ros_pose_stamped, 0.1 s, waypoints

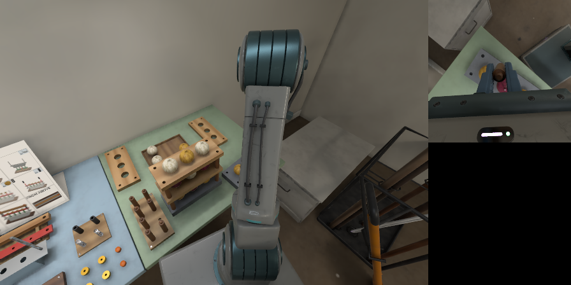R 388 -325 189, -18 -29 -94, -85 53 0, 18. Base. Camera -4 117 771, 62 -28 -73, -41 -91 0
pose: {position: {x: 0.3885, y: -0.3254, z: 0.1889}, orientation: {x: 0.479, y: -0.861, z: 0.084, w: 0.152}}
gripper: {position: 0.0179}
base: {forward: 0.0000, left: 0.0000, turn_left: 0.000}

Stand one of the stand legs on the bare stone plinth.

pose: {position: {x: 0.4158, y: -0.3713, z: 0.1311}, orientation: {x: 0.391, y: -0.904, z: 0.067, w: 0.159}}
gripper: {position: 0.0094}
base: {forward: -0.0001, left: 0.0000, turn_left: -0.001}
